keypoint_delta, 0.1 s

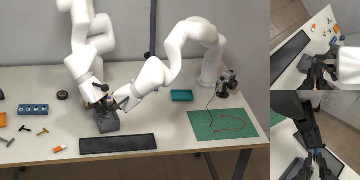R -91 1123 1280, 57 71 -42, -60 1 -80, 17. L -46 1087 1254, -64 75 17, -62 -63 47, 2. Camera 1309, 3 62 78, 100 -4 0

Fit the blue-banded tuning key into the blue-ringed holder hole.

R500500500503499503497499495 L501501499504503498498497502
